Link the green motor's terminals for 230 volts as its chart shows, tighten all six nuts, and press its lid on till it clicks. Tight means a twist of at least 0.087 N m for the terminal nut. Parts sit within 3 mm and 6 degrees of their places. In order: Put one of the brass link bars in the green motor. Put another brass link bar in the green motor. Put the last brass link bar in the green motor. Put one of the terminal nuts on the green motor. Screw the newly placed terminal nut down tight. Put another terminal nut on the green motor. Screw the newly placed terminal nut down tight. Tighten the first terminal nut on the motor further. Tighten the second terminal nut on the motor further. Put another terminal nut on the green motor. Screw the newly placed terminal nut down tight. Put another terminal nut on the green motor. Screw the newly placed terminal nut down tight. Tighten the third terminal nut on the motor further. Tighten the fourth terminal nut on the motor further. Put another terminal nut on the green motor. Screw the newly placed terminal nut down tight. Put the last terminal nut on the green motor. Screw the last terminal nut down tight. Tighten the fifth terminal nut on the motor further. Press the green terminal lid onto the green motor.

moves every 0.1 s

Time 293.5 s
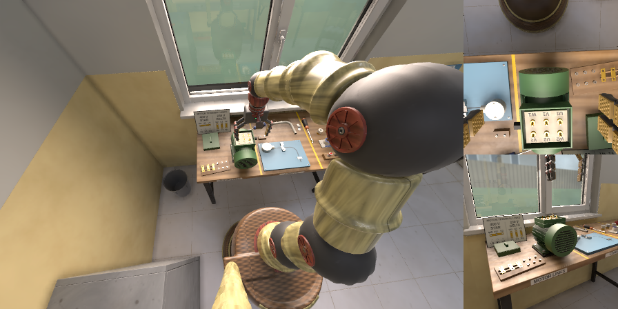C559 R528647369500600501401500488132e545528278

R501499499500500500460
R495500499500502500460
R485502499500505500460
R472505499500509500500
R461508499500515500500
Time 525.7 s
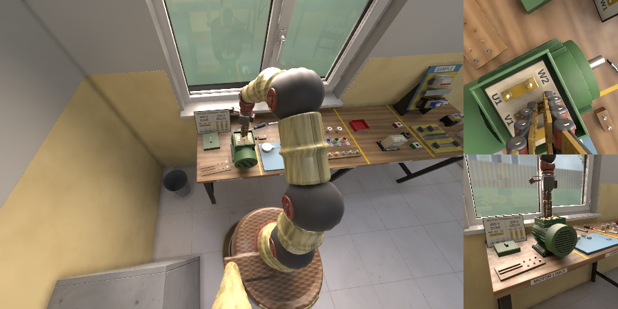C559 R522684402500600499530501595006e538552319

R501497500501561499500
R501497500500557499510
R501496500500537499508
hold
R502496500501502500500
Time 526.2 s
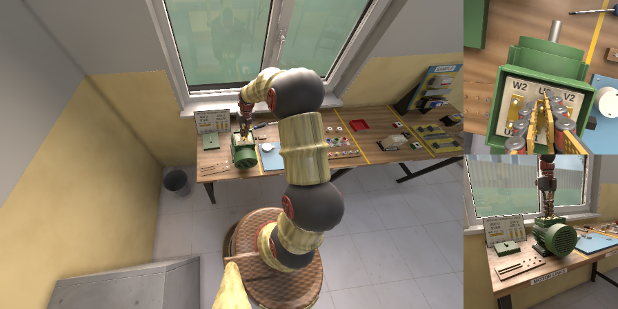C559 R521683402500600500592500538011e537552318

hold
hold
R501499498500496500500
R501498498500476500500
R501496498500453500500
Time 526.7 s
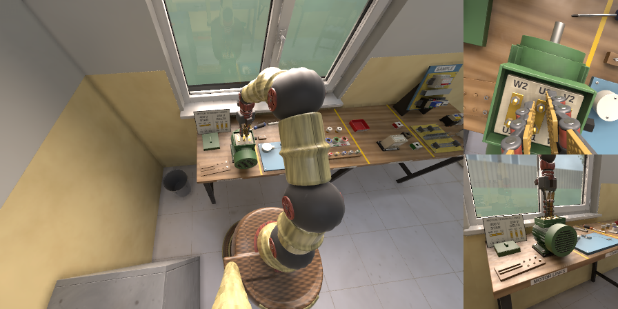C559 R521683402500600500590500543014e537552318

R501495499500441500500
R502496499500440501500
R502498499500440501500
R502498499500439501500
R502498499500439500500
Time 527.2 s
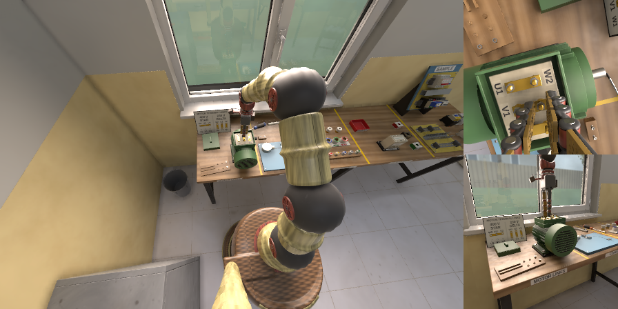C559 R522682402500600500498500600014e538551318

R502498499500439500500
R501499499500439501500
R501499500500439501500
R502498500500439501500
R502498500500439500500
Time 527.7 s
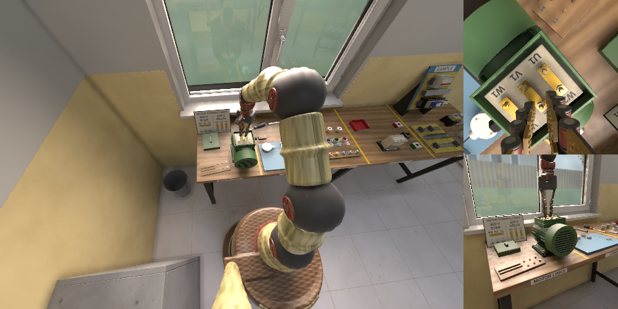C559 R522682402500600500410500544014e538552318

R501498499500439500500
R500499499500439501500
R500498499500439501500
R501498500500440501500
R501498500500439500500
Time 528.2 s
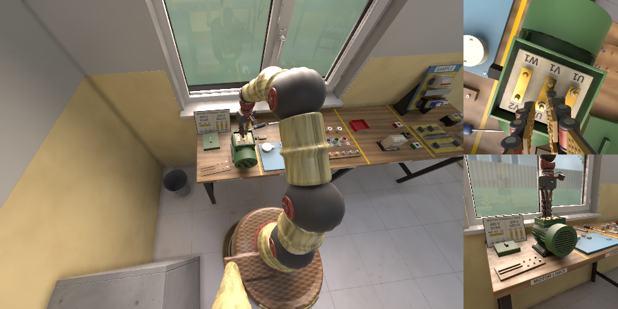C559 R522682402500600500419500441014e538552318

R501499499500439500500
R500500499501439501500
R500501499500439501500
R501501499500439501500
R501501499500439500500
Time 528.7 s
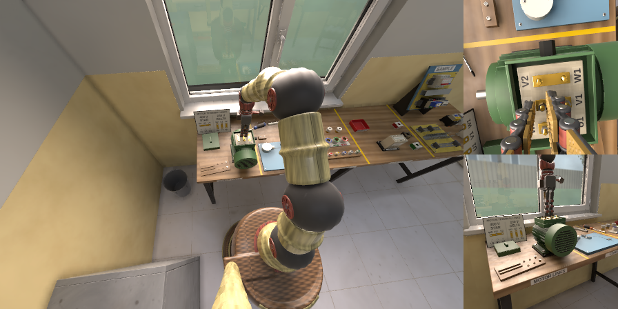C559 R521683402500600499516499401014e537552319

R501500498501440501500
R501499498500444501486
R501498498500463500500
hold
R501499499
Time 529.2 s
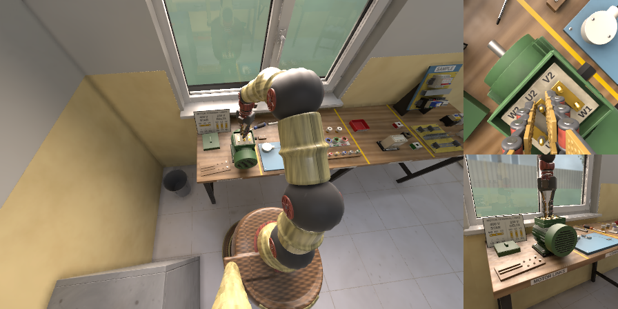C559 R521683402501600500580499439010e537552319

hold
hold
hold
hold
Re499498506
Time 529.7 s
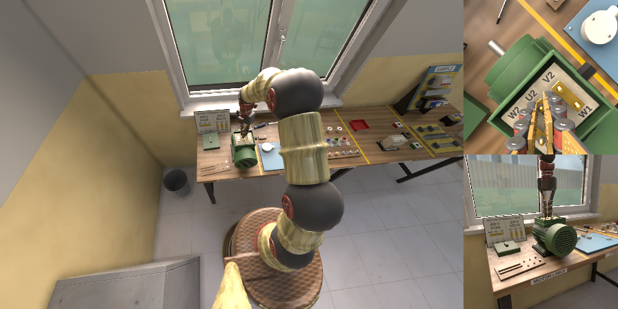C559 R521684402500600500579499439006e537552319

hold
hold
hold
R501498500500524500500
R502498500500548500500
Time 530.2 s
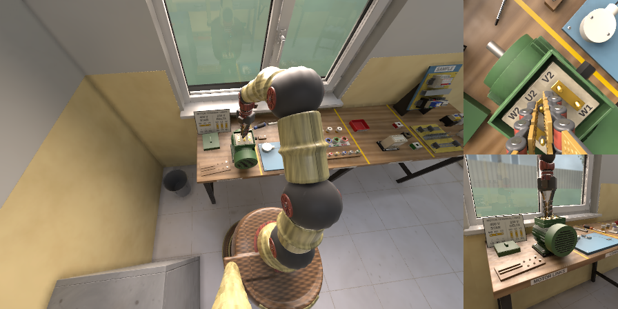C559 R521684402500600499572499430006e537552319

R502498500501560500500
R502498500501561499500
R502498500500561499500
R502498500500561500500
R502498500500561500500
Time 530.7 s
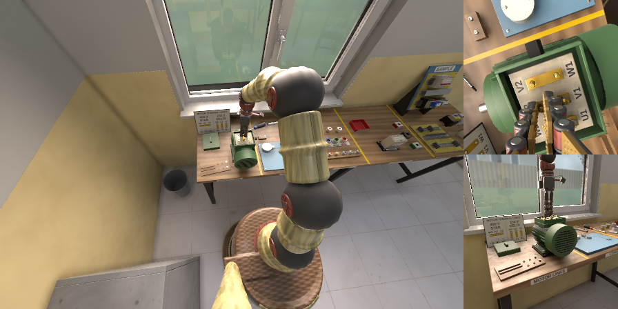C559 R522684402500600500472500404006e538552319

R502498499500561499500
R502498499500561499500
R501498499500561499500
R501498499500560500500
R501498499500560500500
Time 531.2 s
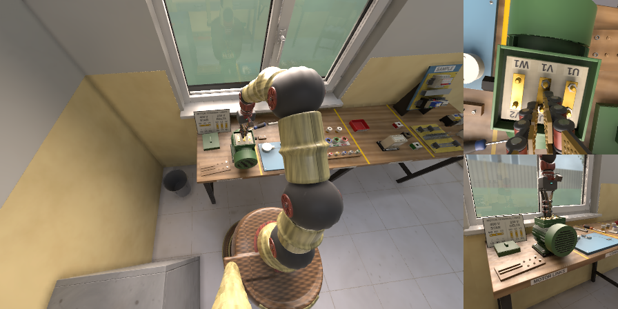C559 R522684402500600500402500480006e538552319

R501498499500561499500
R501498499500561499500
R501498499501561499500
R501498500501561500500
R501498500501561500500
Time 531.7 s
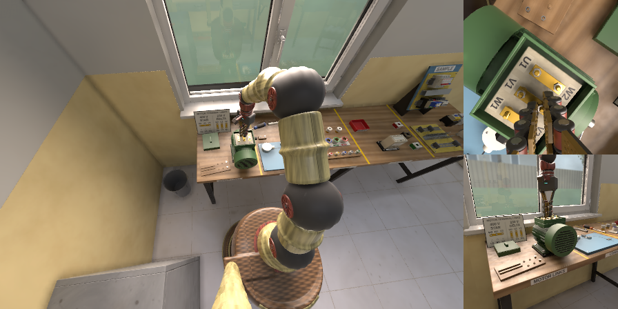C559 R522684402500600500429500571006e538552319

R501498500500561500500
R501498500500561499500
R501498500500561499500
R501498500501561499500
R501498500501561499500
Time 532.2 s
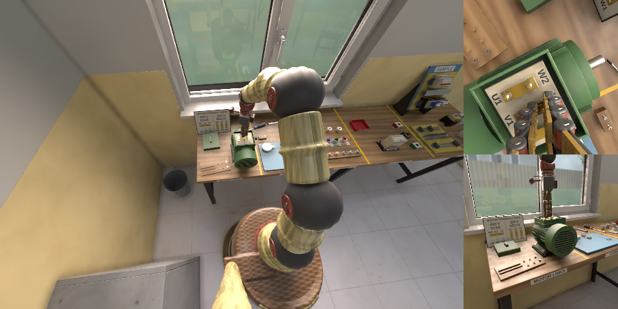C559 R522684402500600500540500592006e538552319

R501498500500561499500
R501497500500557499510
R501497500500536499508
R502497500501514500500
hold
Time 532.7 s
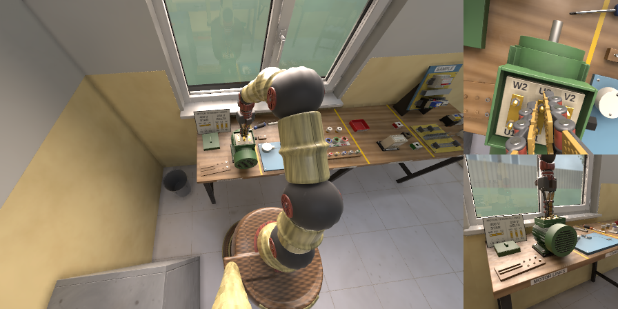C559 R521684402500600500592500538009e537552319

R501497499
hold
R500498499500496500500
R501497499500476500500
R502496498500454500500
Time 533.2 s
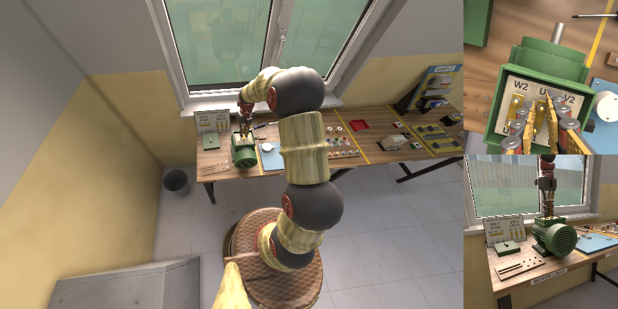C559 R521683402500600500587500550014e537552318

R502496498500442500500
R502497498500439500500
R502498499500439501500
R502498499500439501500
R502498500500439501500
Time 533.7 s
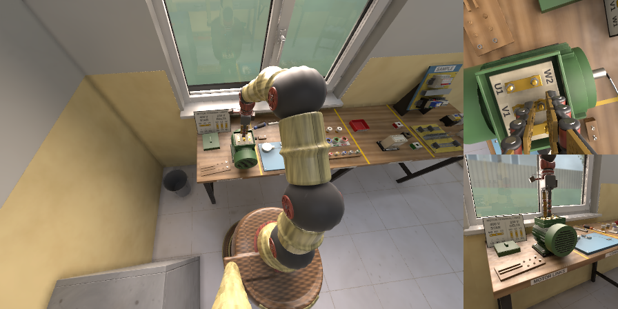C559 R522682402500600500498500600014e538551318

R501498500500439500500
R501498499500439500500
R501499499500439501500
R502499499500439501500
R502499500500439500500
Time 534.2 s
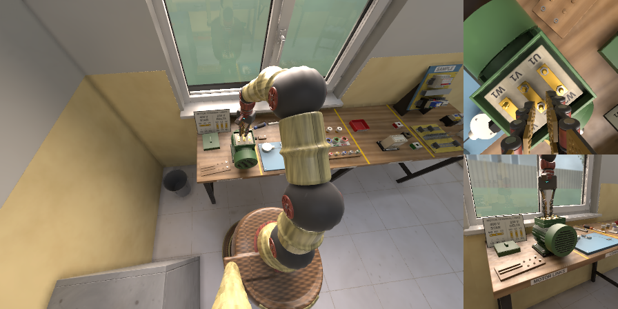C559 R522682402500600500410500544014e538551318

R501498500500439500500
R501498500500440501500
R501498499500440501500
R501498499500439501500
R500498499500439500500
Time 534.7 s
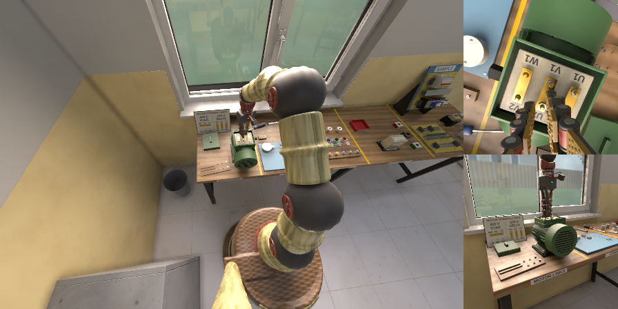C559 R522682402500600500419500441014e538551318

R500498500501439500500
R500499499501439501500
R501500499500439501500
R501501499500439500500
R501501499500439500500
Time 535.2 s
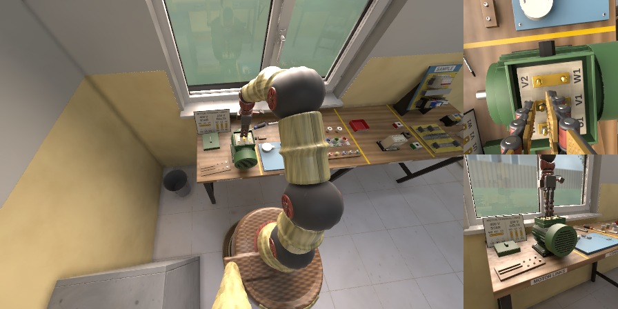C559 R522683402500600500516500401014e537552319

R500500499500439501500
R501500498500443501486
R501499499500464500500
R501498499500486500500
R501498499
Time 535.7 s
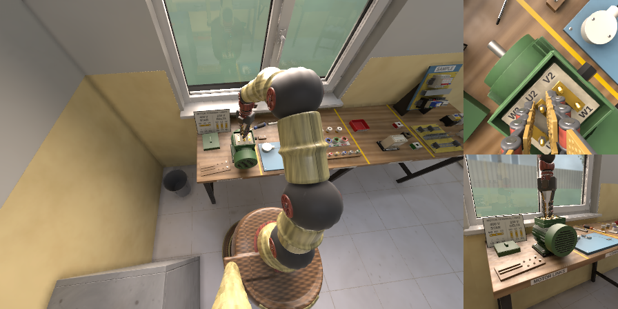C559 R521684402501600499579499439014e537552319

hold
hold
hold
hold
hold
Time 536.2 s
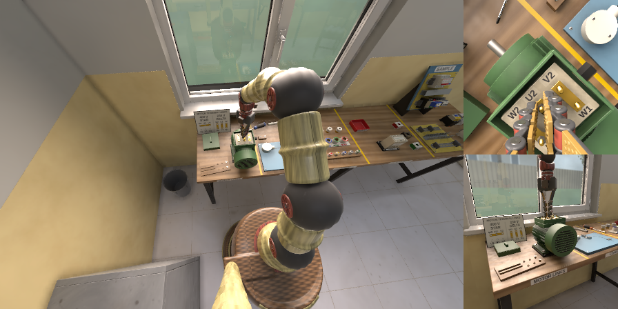C559 R521684402500600499579499439007e537552319

hold
hold
hold
R501498500501524500500
R501498500501548500500
